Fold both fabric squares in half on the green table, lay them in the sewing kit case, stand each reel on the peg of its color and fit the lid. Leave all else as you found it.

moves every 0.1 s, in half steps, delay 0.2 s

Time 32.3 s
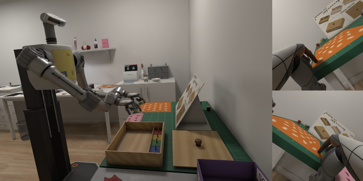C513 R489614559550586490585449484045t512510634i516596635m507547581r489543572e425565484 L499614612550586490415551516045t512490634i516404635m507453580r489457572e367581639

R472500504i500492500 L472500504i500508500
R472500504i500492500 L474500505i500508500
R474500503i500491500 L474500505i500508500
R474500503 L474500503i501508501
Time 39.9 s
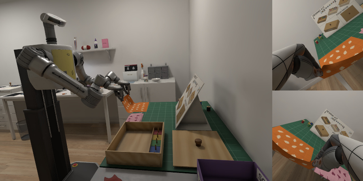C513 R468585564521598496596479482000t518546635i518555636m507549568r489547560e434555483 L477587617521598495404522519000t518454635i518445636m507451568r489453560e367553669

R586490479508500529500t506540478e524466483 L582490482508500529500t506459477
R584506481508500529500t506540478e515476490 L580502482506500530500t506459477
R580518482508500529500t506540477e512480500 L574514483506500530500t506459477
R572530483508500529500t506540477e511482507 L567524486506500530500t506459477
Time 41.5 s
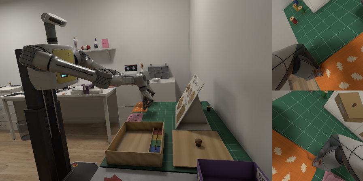C513 R507605556458591508589542483000t518547634i518556636m507549568r489547560e446533489 L514605609458591508411458517000t518454635i518444636m507451568r489453560e434547651

Rt505539477 Lt506459477
Rt505539477 Lt506459477
Rt505539477 L500498498t506459477
Rt505539477 Lt506459477
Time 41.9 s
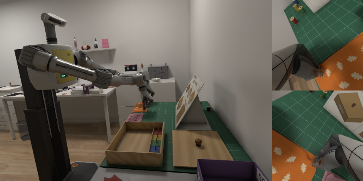C513 R507605556459591508589542483000t518547634i518556636m507549568r489547560e446533489 L514605609459591508411458517000t518454635i518444636m507451568r489453560e433547651

Rt505539477 Lt506459477
Rt505539477 Lt506459477
Rt505539477 Lt506459477
Rt505539478i509460476 Lt506460477
R498498498t503527486i506472485m500499503r500499502 L500496498t503472485i505528485m500501503r500501502
R500498498t499502497i501497498m500498508r500499506e503488512 Lt500497496i501502497m500501506r500503507
R500496498t497484500i498514500m500499507r500496508e507484511 L502496498t498514499i498486500m500503509r500501507
R502496498t497483500i498518500m500499508r500497508e505484509 Lt497517500i497482500m500501508r500502508
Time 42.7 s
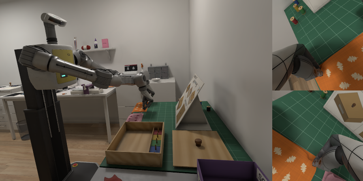C513 R507605556459591508589542483000t518546634i518556636m507548569r489546562e446532489 L515605609459591508411458517000t518455634i518445636m507452570r489454562e434547651

R500496498t497483501i498517500m500500502r500499505e505488511 L502496498t497517501i497482500m500500506
R499492496t499494500i499506500m500500502e505484507 L502492498t499507501i499494500m500500502
R500476498m500500502e510472503 L500476498t500501500m500499501r500500501
R500460498t500502500i500498500e516458498 L500458498t500498500i500502501
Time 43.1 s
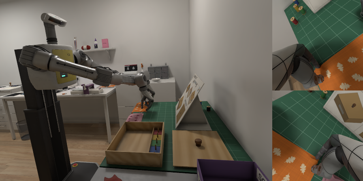C513 R508605556459591508589542483016t515528634i516573635m507547577r489543571e447529489 L515605609459591508411458517016t515472634i516426635m507454579r489457571e435547650

R498446498m500500502e517452494 L498448498
R492446499t500499500i500501500e513458490 L492448499t500502500i500499500
R482460502499500494500t499495500i500505500 L484460500499500492500t499506500i500495500
R474474503496500484500t499491500i500508500 L476474501496500482500t498509500i500491500
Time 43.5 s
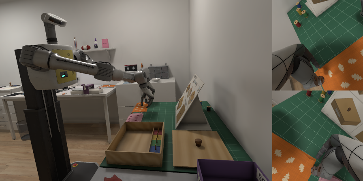C513 R508597556459591508589542483014t515529634i516572635m507547580r489543571e451520486 L516597609459591508411458517015t515471634i516427636m507453580r489456571e435543652

R465484506495500474500t498490500i500509500 L466486502495500474500t499509500i500491500
R457492509494500469500 L460492505494500470500
R451498510494500467500 L456498506494500467500
R449500510494500467500t500499500i500501500 L452500506494500467500
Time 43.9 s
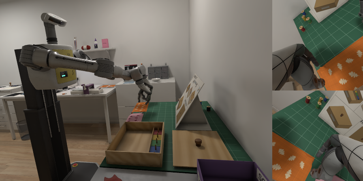C513 R503592557472596505594528482028t513520634i516582636m507547580r489543571e452518479 L511592610472596505406472518029t513480634i516418636m507453580r489456571e424544660

R447502511494500467500e499508504 L450502504492500467500
R447502513494500467500 L450502504492500467500
R447502513494500467500 L450502504492500465500
R447502513494500469500 L450502504494500465500
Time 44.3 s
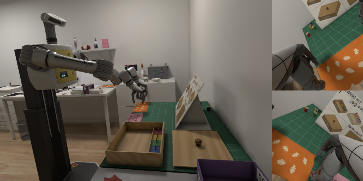C513 R494592560498600501598503481031t513518634i516583636m507547580r489543571e452520478 L502592611497600501402497519031t513482634i516417636m507453580r489456571e404549667

R449502512492500469500 L450504504494500467500
R451502510492500469500e491516539 L452504504494500469500
R459502509495500472500e490518532 L460504503495500472500
R470502506496500480500e489524524 L470504502495500478500
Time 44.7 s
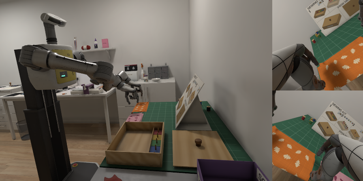C513 R484593562522598496596478482031t513518634i516583636m507547580r489543571e450524484 L493592612522598496404522519031t513482634i516417636m507453580r489456571e381557666

R484502502497500490500e492520513 L484504502
hold
L500500498
hold
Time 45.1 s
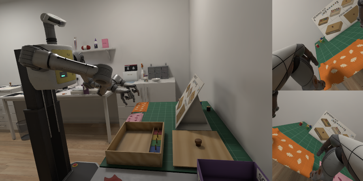C513 R479593563534594494592466483031t513518634i516583636m507547580r489543571e448527487 L489593612534594493408534518031t513482634i516417636m507453580r489456571e372561663

hold
hold
R498496498 L496496499
R498496498
hold
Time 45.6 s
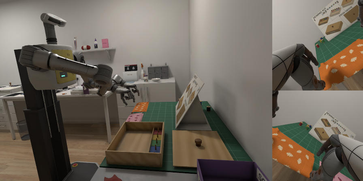C513 R480593563533594494592466483031t513518634i516583636m507547580r489543571e448527487 L489593612533594493408534518031t513482634i516417636m507453580r489456571e372562663

hold
R496510501499500490500e489524507 L498510498499500490500
R496524501498500482500e477550513 L496524501497500480500
R494540501495502474500e468566518 L494540503495500472500
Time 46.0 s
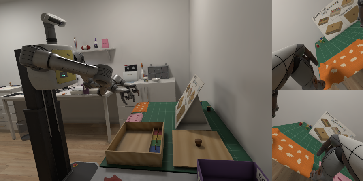C513 R480594564536593493592464483031t513518634i516583636m507547580r489543571e448529487 L489594612536593493409536518031t513482634i516417636m507453580r489456571e370563661

R494548503494502469500e461572527 L495548505494500469500
R494552503494500465500e455572530 L497552504494498465500
R496550502494500465500e451568528 L496550502494498465500
R498540502496500466500e453560524 L496542501494500469500
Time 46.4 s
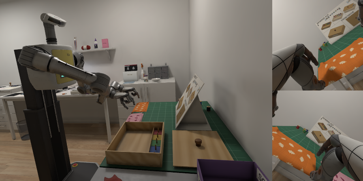C513 R480603564554583489582445484031t513518634i516583636m507547580r489543571e440543492 L490603613555583489419556516031t513482634i516417636m507453580r489456571e357576645

R502528500496500472500t500501500i500499500e458552517 L502530500495500472500t500499500i500501500
R512520497498498484500e470540504 L514522498498500482500
R524516495e479528495 L526516495
R531510492500500500500e485522490 L531510492
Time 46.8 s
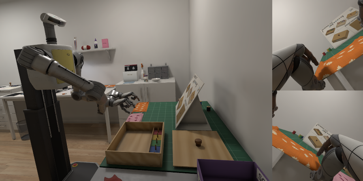C513 R482609564569571487569429486030t513518634i516583636m507547580r489543571e431555495 L491610613570570486431571514030t513482634i516417636m507453580r489456571e353584628

R529502492t500502500i500498500e489518491 L529502492t500498500i500503500
R515492494t500503500i500497500e495512491 L516492496
R500486498t501511498i501489498m500500498r500500499e497508490 L500484498t501490498i501511498m500500498r500500498
R494482499t500502500i500497500m499500500r500500501e497506492 L492482499t500498500i500503500m499500500r500501500
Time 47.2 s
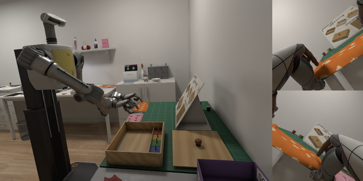C513 R487611563569571486570430486028t514520634i516581636m507547580r489543571e429558493 L497611612570570487431571514028t514480634i516420636m507453580r489456571e359586627

R494482499t501503500i500498500r500500501e495506493 L492482499t501497500i500502500r500500501
R494482499i500499500m500500501e495508495 L496482501t500499501i499500501r500500501
R494484499t501511498i501489498m500500498r500500498e495508495 L496482499t501497500i500504500m500500501
R496486501t500500501i499500500m500500501r500500499e494508497 L496484499t501496500
